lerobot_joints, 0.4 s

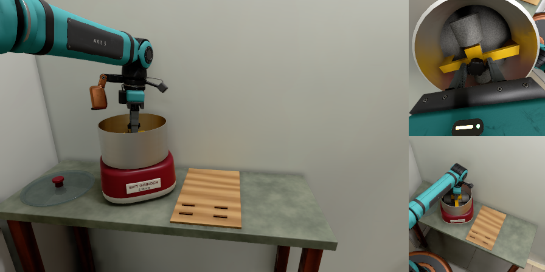R joints 0 -6 106 5 84 -126, 579 24 207, -6 9 -99, -81 -58 0, 46. Camera -68 -393 460, 90 26 -35, 28 -96 1
{"j1.pos": -0.5, "j2.pos": -6.2, "j3.pos": 105.6, "j4.pos": 5.0, "j5.pos": 83.8, "j6.pos": -125.8, "grip.pos": 41}

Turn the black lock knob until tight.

{"j1.pos": -0.8, "j2.pos": -5.8, "j3.pos": 105.2, "j4.pos": 4.2, "j5.pos": 84.8, "j6.pos": -138.3, "grip.pos": 22}
